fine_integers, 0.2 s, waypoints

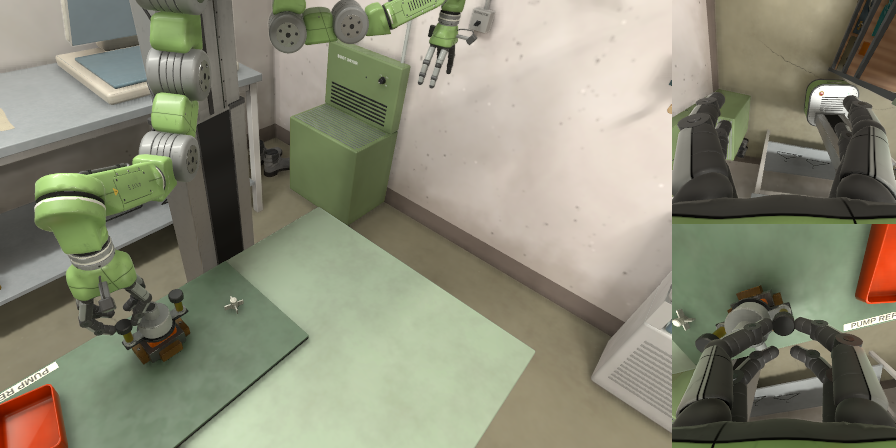R 265 -579 123, -1 0 -100, -45 -89 0, 22, tips 19 -19 147, 18 19 147, -18 15 145, -18 -15 145. L 418 474 287, 0 0 -100, 0 -100 0, 126, tips 18 74 147, 18 -74 147, -18 -74 147, -18 74 147. Base. Camera 775 -781 745, -35 67 -65, 85 52 8
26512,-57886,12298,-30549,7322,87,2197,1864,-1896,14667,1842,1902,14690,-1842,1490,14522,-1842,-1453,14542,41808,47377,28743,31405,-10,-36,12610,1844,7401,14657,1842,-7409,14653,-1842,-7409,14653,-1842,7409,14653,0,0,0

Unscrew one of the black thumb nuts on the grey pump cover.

26370,-58471,12236,-31313,2590,103,589,1864,-496,14067,1842,-98,13789,-1842,-10,13822,-1842,47,13842,41815,47345,28760,31404,-9,-20,12610,1844,7401,14657,1842,-7409,14653,-1842,-7409,14653,-1842,7409,14653,2,-9,0
